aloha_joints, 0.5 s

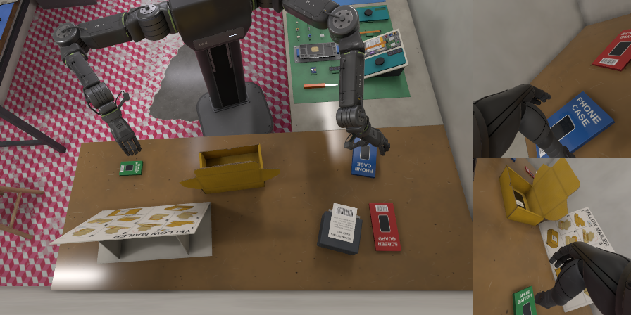R joints 101 103 -100 125 78 -50 -3, 422 -408 147, 15 -16 -98, 90 42 7, 55, tips 13 5 104, 18 73 105, 3 73 105, -11 74 102, -23 76 91. L joints 96 38 -119 62 65 -67 100, 666 391 65, 7 -1 -100, -45 -89 -2, 81, tips 12 17 100, 18 -92 103, 4 -95 102, -10 -96 99, -24 -94 82. Torso joints 662. Base. Camera 982 -66 1089, -39 0 -92, 26 96 -11
[1.668, 0.671, -2.074, 1.087, 1.139, -1.165, 1.745, 1.00, 0.012, 0.017, 0.100, 0.018, -0.092, 0.103, 0.004, -0.095, 0.102, -0.010, -0.096, 0.099, -0.024, -0.094, 0.082, 1.761, 1.804, -1.752, 2.190, 1.357, -0.868, -0.045, 0.69, 0.013, 0.005, 0.104, 0.018, 0.073, 0.105, 0.003, 0.073, 0.105, -0.011, 0.074, 0.102, -0.023, 0.076, 0.091, 0.662, 0.000, 0.000, 0.000]

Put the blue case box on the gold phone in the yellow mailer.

[1.561, 0.615, -2.111, 0.958, 1.149, -1.061, 1.765, 1.00, 0.012, 0.016, 0.100, 0.017, -0.095, 0.101, 0.004, -0.095, 0.102, -0.010, -0.096, 0.098, -0.024, -0.093, 0.082, 1.761, 1.805, -1.751, 2.191, 1.359, -0.870, -0.046, 0.69, 0.012, 0.005, 0.104, 0.017, 0.073, 0.106, 0.003, 0.073, 0.105, -0.011, 0.074, 0.102, -0.023, 0.076, 0.092, 0.661, 0.000, 0.000, 0.000]
